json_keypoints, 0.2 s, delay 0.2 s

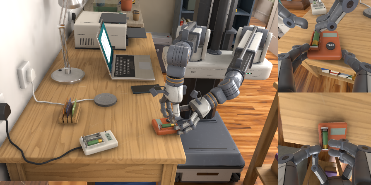R 642 -374 802, 1 -1 -100, -97 -23 -1, 14, tips 0 -16 129, 12 15 131, -12 15 131. L 610 -343 760, 22 -83 -51, -97 -21 -8, 73, tips 0 46 146, 12 -41 147, -12 -46 147. Camera 1393 -545 1343, -86 6 -50, 4 100 5
{"right": {"points": [640.3, -372.3, 922.0, 658.2, -369.6, 802.1, 625.0, -377.4, 801.9], "thumb": [0.0, -16.1, 129.2], "index": [11.5, 15.2, 130.9], "middle": [-11.5, 15.1, 130.9]}, "left": {"points": [583.6, -242.9, 821.0, 565.3, -352.7, 756.6, 655.6, -332.8, 763.8], "thumb": [0.0, 46.1, 145.5], "index": [11.5, -41.5, 146.8], "middle": [-11.5, -45.9, 146.9]}}

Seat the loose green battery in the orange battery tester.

{"right": {"points": [638.2, -372.4, 928.3, 656.1, -369.7, 808.4, 622.5, -377.6, 808.2], "thumb": [0.0, -16.2, 129.1], "index": [11.5, 15.3, 131.1], "middle": [-11.5, 15.1, 130.8]}, "left": {"points": [583.5, -242.9, 821.1, 572.5, -351.1, 757.2, 648.2, -334.4, 763.2], "thumb": [0.0, 35.9, 144.5], "index": [11.5, -35.5, 146.8], "middle": [-11.5, -34.7, 145.8]}}
